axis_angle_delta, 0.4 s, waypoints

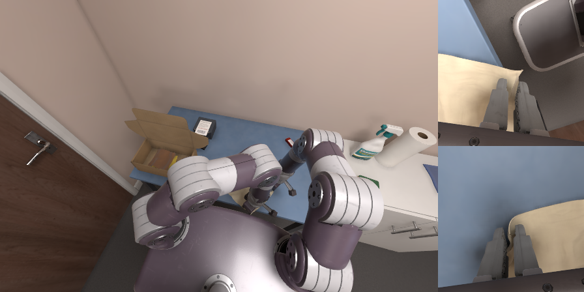R 391 -177 822, -1 0 -100, -81 58 1, 14. L 258 -82 822, 0 0 -100, -81 59 0, 14. Base. Camera 12 16 1674, 55 14 -82, 24 -97 0

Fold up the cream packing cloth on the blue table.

right position: 1.1 -0.8 0.4; gripper: 3.8
left position: -1.1 0.8 0.4; rotation: -0.99 -0.06 -0.10 0.4; gripper: 3.8
base: 0.0 0.0 0.0
